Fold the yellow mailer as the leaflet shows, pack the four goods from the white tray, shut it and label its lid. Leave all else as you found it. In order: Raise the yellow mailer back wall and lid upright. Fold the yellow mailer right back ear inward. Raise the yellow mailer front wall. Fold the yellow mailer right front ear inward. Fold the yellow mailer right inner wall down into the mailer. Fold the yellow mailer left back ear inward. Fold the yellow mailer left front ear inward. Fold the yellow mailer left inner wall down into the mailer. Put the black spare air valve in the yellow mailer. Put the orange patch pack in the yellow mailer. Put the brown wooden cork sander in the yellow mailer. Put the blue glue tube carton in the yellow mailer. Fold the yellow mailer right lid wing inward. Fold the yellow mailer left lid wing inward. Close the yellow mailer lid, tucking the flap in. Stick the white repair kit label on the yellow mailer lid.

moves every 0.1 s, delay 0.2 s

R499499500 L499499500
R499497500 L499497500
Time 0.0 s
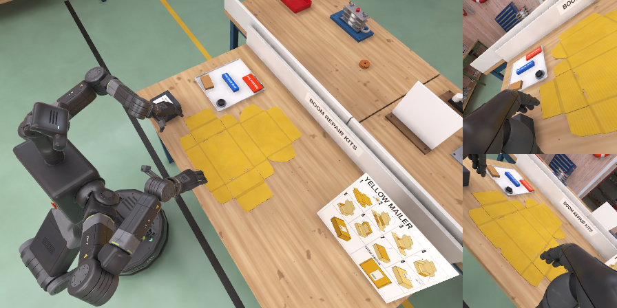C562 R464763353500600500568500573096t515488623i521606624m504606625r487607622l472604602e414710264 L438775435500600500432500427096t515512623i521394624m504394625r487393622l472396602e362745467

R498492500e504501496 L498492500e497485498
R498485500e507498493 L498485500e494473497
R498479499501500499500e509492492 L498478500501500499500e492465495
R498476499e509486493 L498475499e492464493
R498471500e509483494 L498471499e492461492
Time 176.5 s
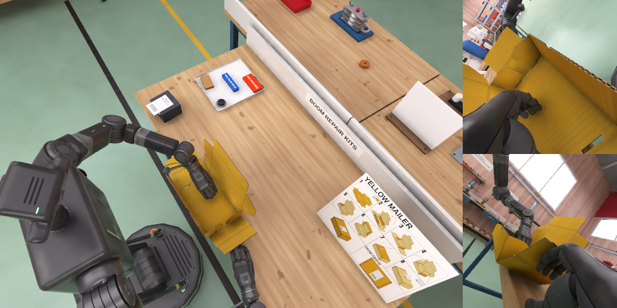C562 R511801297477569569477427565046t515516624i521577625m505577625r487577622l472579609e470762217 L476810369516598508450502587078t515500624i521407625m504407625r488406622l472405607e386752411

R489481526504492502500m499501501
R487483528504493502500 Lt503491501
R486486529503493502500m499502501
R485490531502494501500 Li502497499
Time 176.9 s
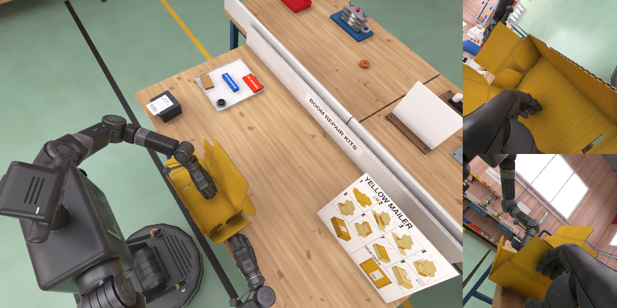C562 R507792306466566567470425559045t515516624i521577625m504577625r487577622l472579609e474762222 L476809369516598508450502587077t515499625i521407626m504407625r488406622l472405607e386752411

R487493532501494501500
R488495533499495500500e507503516
R493498532494497496500
R496502529489499493500i500502501m501500500 Lt503492500i502497499
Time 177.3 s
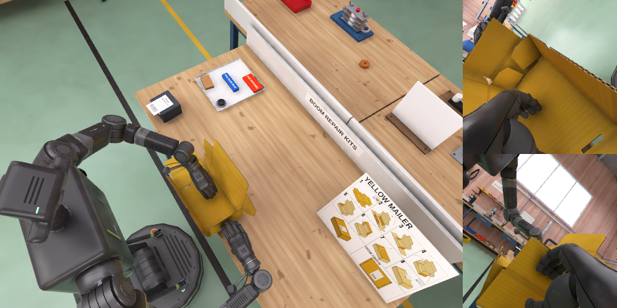C562 R501788317459564565466423554046t515516624i521576625m504578625r487577622l472579609e475764229 L476810369516598508450501587077t515499625i521407626m504407625r488406622l472405607e386752411

R499505522485500491500 Lt503493500
R500506515483501490500
R502506509483501489500i500502500 Lt503493501
R502506506484501490500m499500500
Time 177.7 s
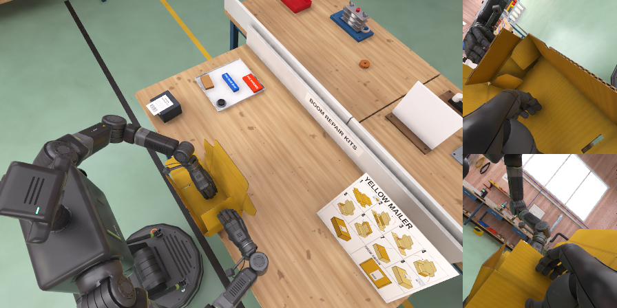C562 R499790327465577553458436564046t515516624i521577626m505578625r487577622l472579609e480762231 L476810369516598508450501587078t515499624i521406625m504407625r488406622l472405607e386752411

R502505503489500493500m499499500
Li502498501
R502503501m499498500
Ri500499500m499497500
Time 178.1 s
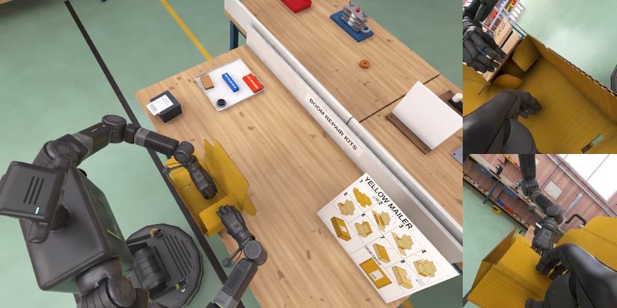C562 R499791328475589539451454574048t515516624i521579626m504579625r487577622l472579609e484759231 L476810369516598508450501587078t515499624i521406625m504407625r488406622l472405607e386752411

hold
R502506501497500499500i500498500
R502511500494500497500m500497500
R501514501490500494500 Lt503492501
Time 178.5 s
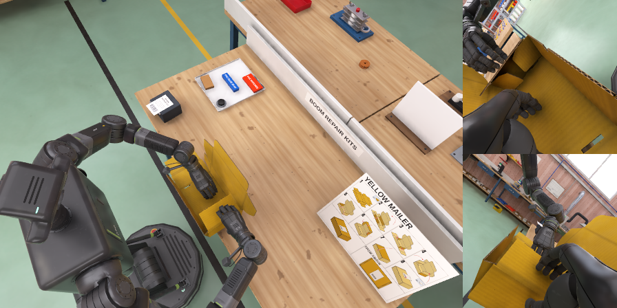C562 R499791328475589539451454574047t515516624i521579625m504579625r487577622l472579609e484759231 L476810369516598508450501587077t515499624i521407626m504407625r488406622l472405607e386752411

R501514502487501493500i500498500
R499513504485501492500m500494500
R498512505484500491500
R498515506484500491500m500495501
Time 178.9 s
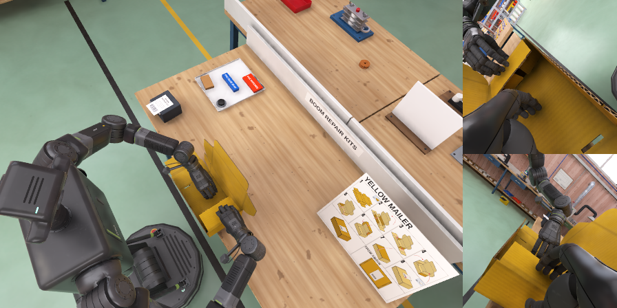C562 R499794328483595528448467579047t515516624i521578625m504579625r487577622l472579609e487757232 L476810369516598508450501587077t515499624i521406626m504407625r488406622l472405607e386752411

R498519505483500491500
R499523504482501491500
R500527502482501491500m499502504
R500514503488500493500i500501500m500503503
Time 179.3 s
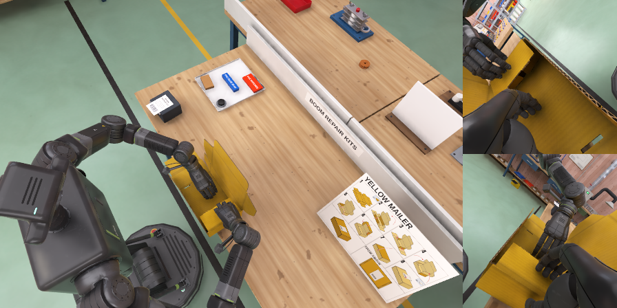C562 R498796330495599510445489583043t515516624i521577625m504572623r487577622l472579609e490755237 L475810369517598508450501587077t515499624i521406626m504407625r488406622l472405607e386752411

hold
Rm500502501
hold
R502501500m500500499
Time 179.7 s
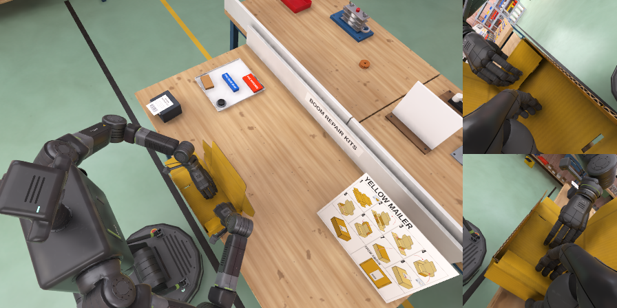C562 R498801330503600496445505584046t515516624i521577625m504577627r487577622l472579609e491754240 L476810369516598508450501587077t516499624i521406626m504407625r488406622l472405607e386752411

Rm500499499
R502502500499500500500t500503500i500497500m500496499r501496499l500497500 Li502499500
R503505500497498499500t500505500i500499500m500497499r501494499l500495500
R504508499495496497500l500495500
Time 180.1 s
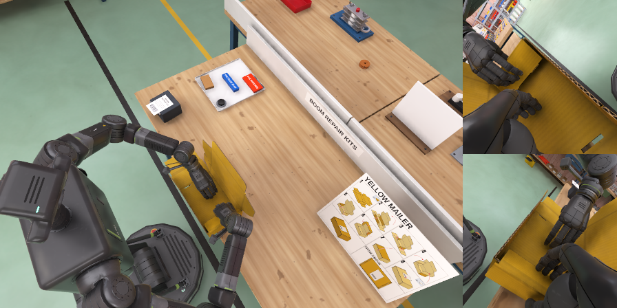C562 R498801330503600496445505584047t515516624i521578625m504579627r487577622l472579609e491754240 L476810369516598508450501587077t515499624i521406626m504407625r488406622l472405607e386752411

R505510499494495497500t500504500r500495500l500495500
R505510498495496497500t500504500r500501500l500495500
R505508497t500504500l500495500
R505507496t500504500l500495500
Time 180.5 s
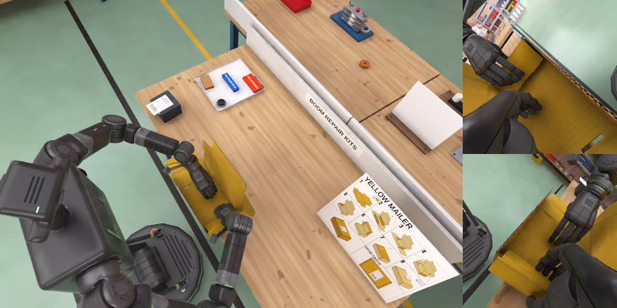C562 R499804329507599490441512580040t515521624i521577626m504576626r488571621l472573609e492754243 L476810369516598508450501587077t515499624i521406625m504407625r488406622l472405607e386752411

R504507496t500504500l500495500
R504506497t500504500l500495500
R503505498t500504500l500495500 Li501499500
R503503499t500504500l500499500
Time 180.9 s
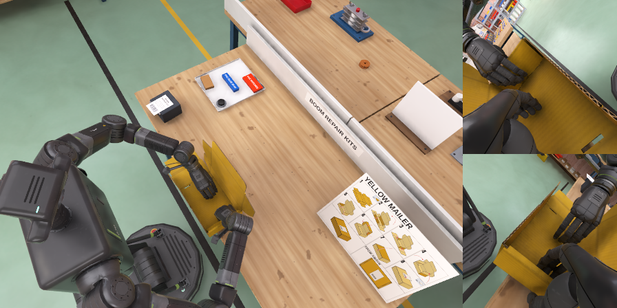C562 R500806328508599489441513579036t515526624i521577625m504576626r488573621l472568609e492754243 L476810369516598508450501587077t515499624i521406625m504407625r488406622l472405607e386752411

R503503499t500504500
R503502498500500501500 Lt503492501i502500500
R503502498t500503500
R503503498t499503500
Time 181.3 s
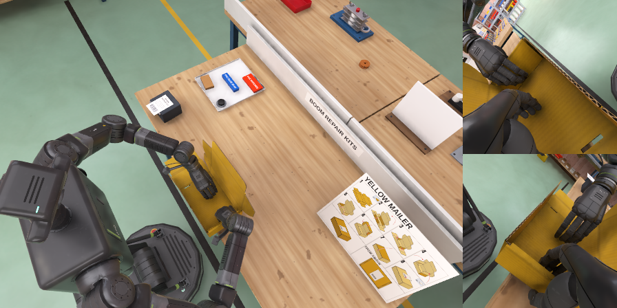C562 R501807327508599490441513579031t516531624i521577625m504576626r488574621l472566609e492754242 L475810369516598508450501587077t515499624i521406625m504407625r488406622l472405607e386752411

R503503498500501501500t499503500r499500500l500499500 Lt504492502
Rt500503500i500499500 Li502500501
R504503498500501501500t500503500
R504503498500500501500t500503500 Li502500501
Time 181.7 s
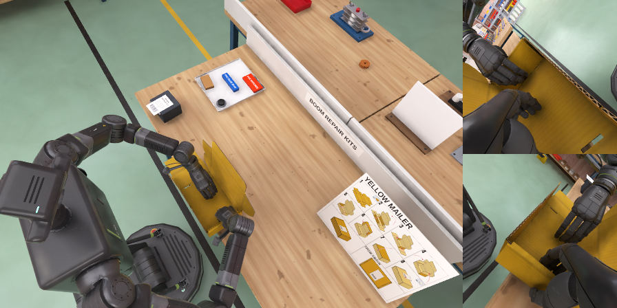C562 R501807327507599491440511580028t515534624i521578626m504577626r487574621l472567609e492754242 L476810369516598509450501587077t515499625i521406625m504407625r488406622l472405607e386752411

Rt500503500i500499500r501500500
R504503497500501501500t500504500 Lt503493500
R504503497501501501500t501506497i500495499m500497499r500499500l500506500
R504502497502501502500t503522490i499485498m501491498r500497500
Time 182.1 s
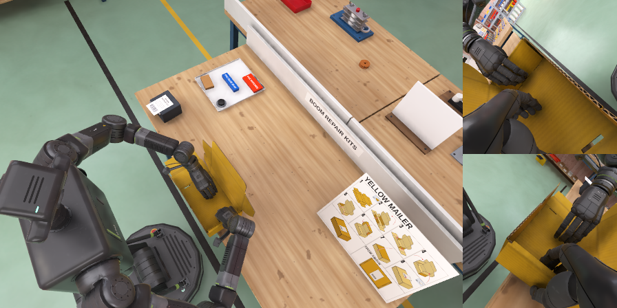C562 R501807327507599492440510579026t515537625i521578626m504577626r487575621l472567609e492754241 L476810369516598508450501587077t515499625i521407626m504407625r488406622l472405607e386752411

R504502497502500502500t505534480i499477495m501486496r500494499l500504500
R504501498502500503500t505536479i499474494m501485496r501493499l500502500 Lt503493500i502500500
R503500499503500503500r500493499l500499500 Lt503494501
R501498501503501503500m500489497r500494499l500498500
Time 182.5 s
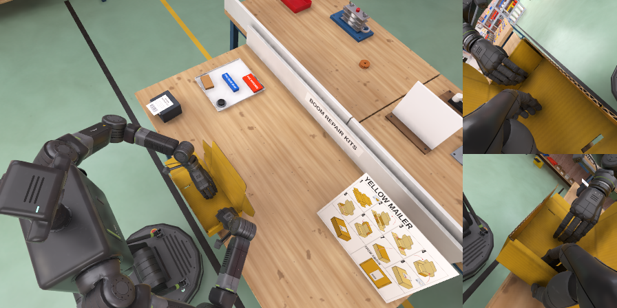C562 R501808326504600495440506580016t515543622i521575625m504574625r487573621l472573609e491755240 L476810369516598508450501587077t515499625i521407626m504407625r488406622l472405607e386752411

R499496503504500502500t505528483i500483494m500493498 Lt503493501
R499495503503500502500r500496500l500497500
R500495504504500503500i500482494m500492498 Li502498500
R500495504504500503500t505528483l500497500 Lt503492501
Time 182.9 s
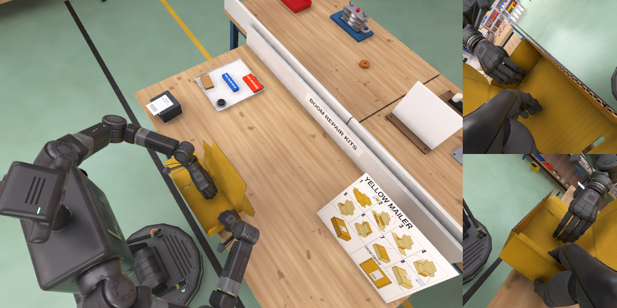C562 R502808325501600499440501580004t515549620i521568624m504568624r487568621l472571609e490755238 L476810369516598508450502587078t515500624i521408626m504407625r488406622l472405607e386752411

R500494504504500503500m500491497r501495499l500497499
R500494504504500502500
R500494503504500503500t505529482i499481494l500499500 Li501498500
R500494503504500503500
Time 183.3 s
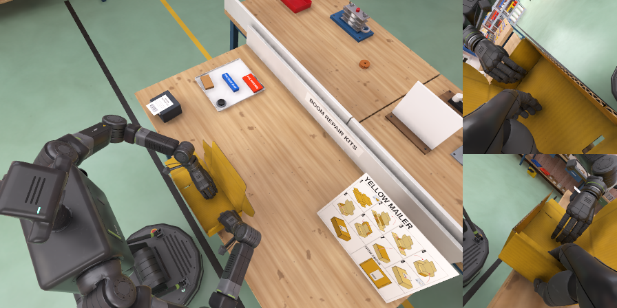C562 R502808325498600503440496580003t515549621i521567624m504567624r488567621l473567609e490755237 L476810369516598508450502587078t515500624i521408625m504407625r488406622l472405607e386752411

R500493503504500503500
R500493503504500502500m500491497r500494498 Li501498500
R501493503504500502500
R501493503504500502500
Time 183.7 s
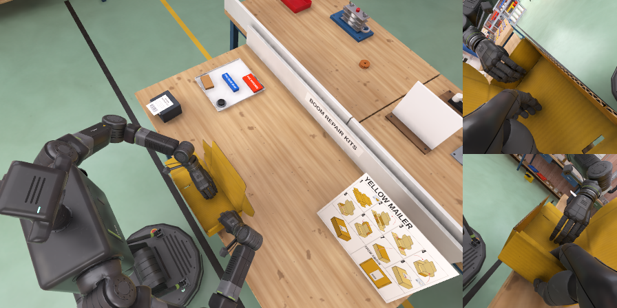C562 R502807325494600507441491580003t515549621i521567625m504567624r488567621l472567609e489756236 L476810369516598507450502587078t515500624i521407625m504407625r488406622l472405607e386752411

R501494503504500502500 Li501497500
R501494503
hold
R501495503501501501500
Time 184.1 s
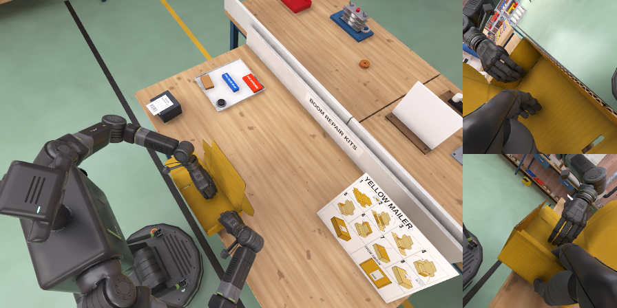C562 R502807325493599510440488579003t515549621i521567625m504567625r488566621l472568609e489756236 L476809369517598507451502587078t515500624i521407625m504407625r488406622l472405607e386752411

R500498503500501500500
R500501504498501499500t504529483l501498500 Lt503493501i502497501
R500503504497500498500
R500504504497500497500
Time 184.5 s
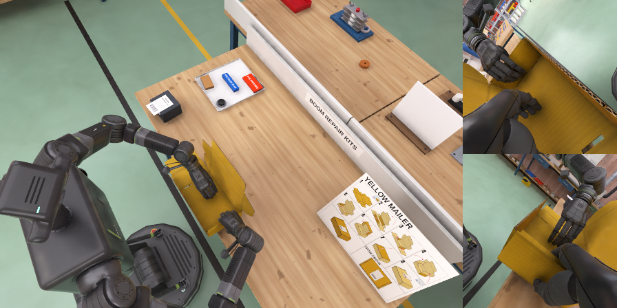C562 R502808325493599509440489580003t515548621i521566625m504566624r488566621l473567609e489756236 L476810369516598507450502587078t515500624i521407625m504407625r488406622l472405607e386752411

R500506504497500497500r500494498l500501500e503498503
R500509504496501497500
R500511504495501498500 Li502497499
R499514504495501498500t505533478r501496499l500499500 Li502496499
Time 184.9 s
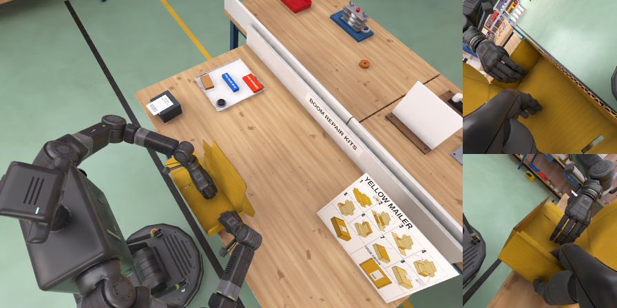C562 R502808325497600505440495580003t516548622i521566625m504566624r487565621l473567609e490755237 L476810369517598508450502587077t515499625i521407626m504407625r488406622l472405607e386752411

R500514504496500498500 Lt503494501
hold
Rl499501500
hold
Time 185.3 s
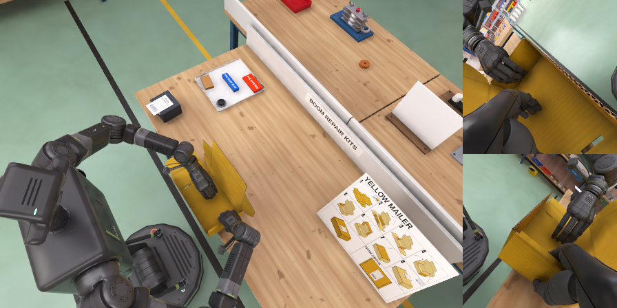C562 R502808325500600502440499580003t516548622i521566624m504566624r488565621l473566609e491755238 L476810369517598508450501587078t514500624i521407626m504407625r488406622l472405607e386752411

Lt504494500i503496499
R499512503t502518491i499491498m500496499r500498500
R498510503496501499500t499500500i500499500m500499500r500499500l501499500
R498508503495501497500t500499500i500501500m500501500r500501500l501500500 Lt504494501
R498503502494501497500t500499500i500502500m500502500r500502500l501501500
R498496501496501497500t500500499i500503500m500503500r500503500l500503500
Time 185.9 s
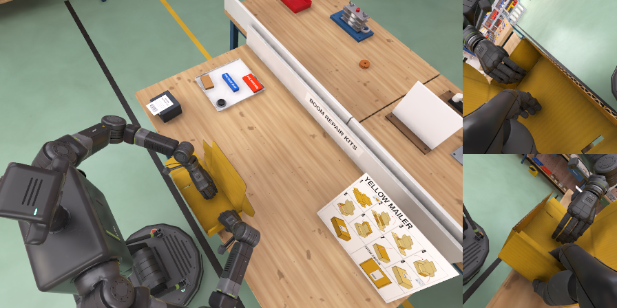C562 R502809325501600500440501580006t516546623i521566625m504566624r488565621l473567609e491755239 L476810369516598508450501587078t515500624i521407625m504407625r488406622l472405607e386752411

R498492501497501498500t500500499i500503500m500503500r500504500l500504500
R498484502i500501500r500502500l500502500 Li501497501
R499474503500500501500t500501499i500499500m500499500r500499500l500499500 Lt503494501
R500468503503501502500t500502498i500497500m500497500r500497500
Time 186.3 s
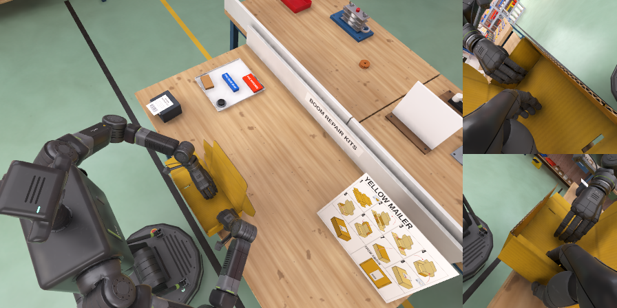C562 R501807326504600495441507581012t516542623i521570625m504569624r488569621l473570609e492754239 L476810369516598508450501587078t516499624i522406625m504407625r488406622l472405607e386752411

R500467502504502503500t501503498i500496500m500496500r500496500
R502472499506506504500t501505498i500496500m500496500 Lt503493502
R504481496510511506500t501506498i500496500m500497500 Li501497500
R505489492512515507500
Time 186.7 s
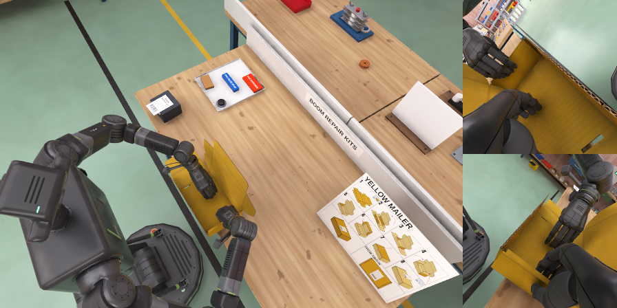C562 R500795326502600499443502582011t516540623i521566625m504566624r488566621l473569609e493751236 L476810369517598508450502587077t515499624i521407626m504407625r488406622l472405607e386752411

R505494491513516507500t500499500i500499500
R505499493510513506500t499487502i500501500m500501500r500501500
R504505496506508504500t499485503i500502501m500502501
R503509499t499487502l499500500 Lt504494500i502497499
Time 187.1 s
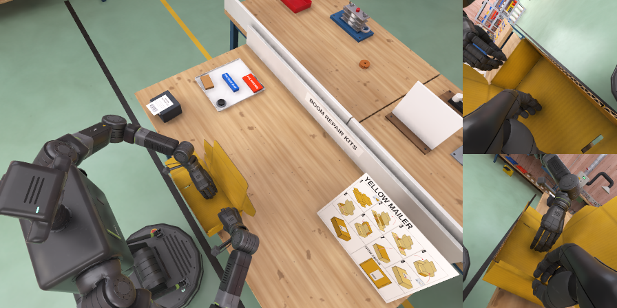C562 R501790323494599516461483590005t517544621i521563625m504564624r488565621l473569609e488752224 L475810369516598508450501587077t515499625i521407626m504407625r488406622l472405607e386752411

R502510501501501501500i500502500r499501501
R501510501t499496501i500501500m500501501
R501512501i500502500
R502514501m500502502 Lt504495501
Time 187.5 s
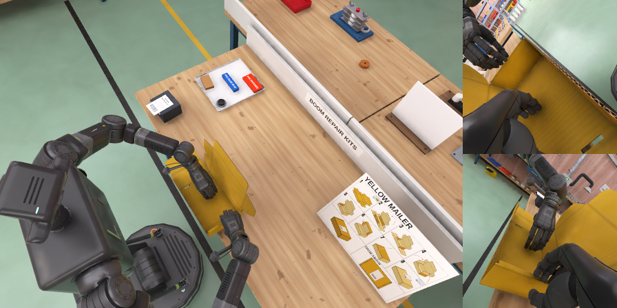C562 R502792323492598521465478591021t515529624i521565625m504565624r488566621l472569609e486753223 L475810369516598508450501587077t515499624i521406625m504407625r488406622l472405607e386752411

R502516500m500503503
R502518499i500502501
R502519499
R502520498m499505506
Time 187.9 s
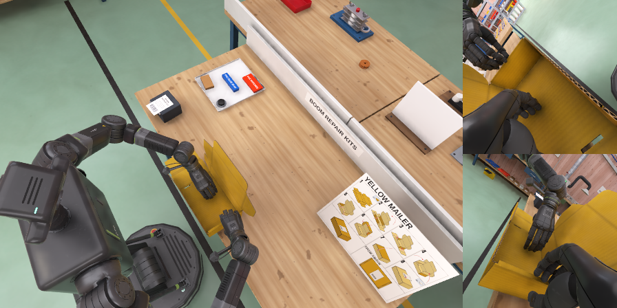C562 R502792324493597522465477591023t515527624i521567625m505563622r487567622l472569609e486753223 L475810369516598508450501587077t515499624i521406625m504407625r488406622l472405607e386752411

Ri500499500m499506507
Rm498507508 L498517501499500502500
Rm498508509r501501500 L499511502499499502500t504496500
Rm498509509 L501506502499497502500i502499500
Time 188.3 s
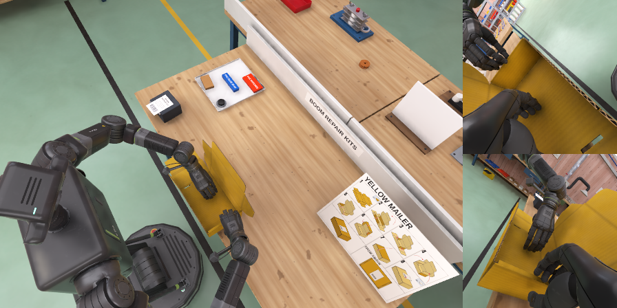C562 R501792324493597523465476591023t515527624i521567626m505563621r487566622l472569609e485753223 L475810369516598508450501587077t515499625i521406625m504407625r488406622l472405607e387752411

Rm498510510 L503501502498496501500
L504495502498496501500t504499501i501501501
Rm498512510 L505490501499496500500i500501501
Rm498513509 L506489501499497500500t501501500i499502500
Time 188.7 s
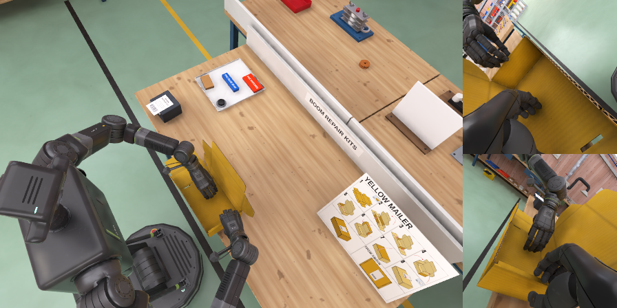C562 R501792324493597523465476590022t515527624i521567626m504561622r488567622l472569609e485753223 L476809370514599508447501585076t516496624i523405625m504407625r488406622l472405607e386752411

Rm498514509 L504494501t498503500i498502500
Lt497503499
Rm498514509
Rm498515508
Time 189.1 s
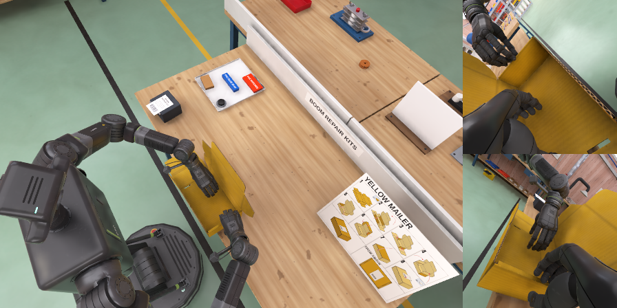C562 R501792324493597524465475590022t515527624i521567626m504562623r488567622l472569609e485753223 L477806370514599507444502583076t517498625i521407625m504407625r488406622l472405607e386751411

Lt499501500
Rm498515508
L503502502
Rm498515508
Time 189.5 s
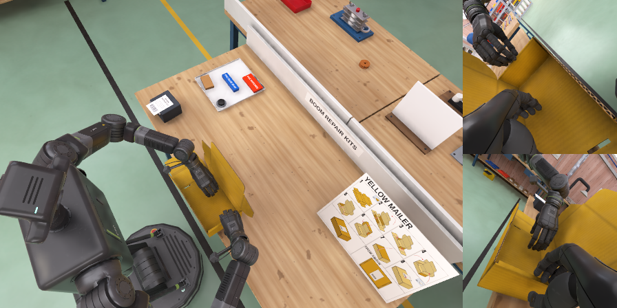C562 R501792324493597524465475590023t515527624i521567626m504564623r488567622l472569609e485753223 L477806370514599507444502583078t515499624i521407626m504407625r488406622l472405607e386751411

L503502502
hold
Rm497515508
hold
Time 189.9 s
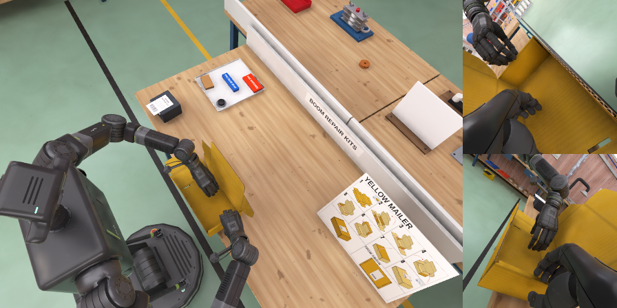C562 R502792324493597524465475590023t515527624i521567626m504564623r488567622l472569609e485753223 L477807370514599507444502583078t515500624i521407626m504407625r488406622l472405607e387751411

R502521499m497517508l500501500 L502500501t500499500m500501500r500501500l500501500
R502516499t500494500i500506500m497524507r499506500l500506500 L499495506499496501500t500493500i500506500m500507500r500506500l500506502
R502508499t500488500i500511500m497530506r499512500l500512500 L493488512497492503500t500488500i500511500m500512500r500512500l500510502e488491510
R502501501t500484500i500516500m497536504r500516500l501514500 L486487520494486505500t500488500i500511500m500512500r500512500l500509501
R499495504496500500500t500487500m498534500r500512500 L481489527492482506500t500490500i500510500m500505500r500510500l500506500
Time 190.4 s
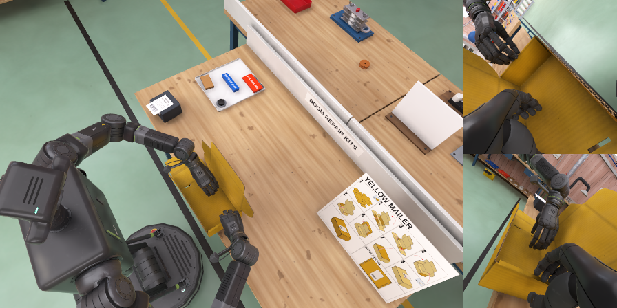C562 R502792323493597523465476591036t515522625i521572626m503574626r487573622l472575610e486753222 L476805372512599506440502580066t515494624i521412626m504413625r488412622l472411609e385750413

R494490513495498498500m499522497l500505500 L476493530490479507500t500497500i500505500m500505500r500505500l500505500
R489489524492496497500m502494499l500503500 L475493530490479507500t500498500i500504500
R485494533490494496500m503481499 L475493528490480507500t500497500i500503500m500501500r500501500
R484497538489494495500m502481500 L478493528490480506500t500501500i500501500m500501500
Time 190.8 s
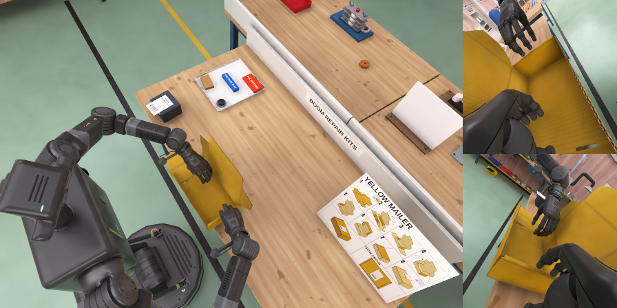C562 R501790328494599516463483591070t515509625i521584626m502605626r487585622l473586610e489753228 L467801383503600496421505561049t515486625i521422626m504421625r488422622l473419609e373745417

R484501538490493495500m501489499 L480495528489479506500t500497500i500502500m500501500
R486505535491494496500 L483496527489480505500t500499500i500499500
R490513526493496497500 L486496526488480504500t500499500
R493519517495497498500 L490496524487480502500i500499500
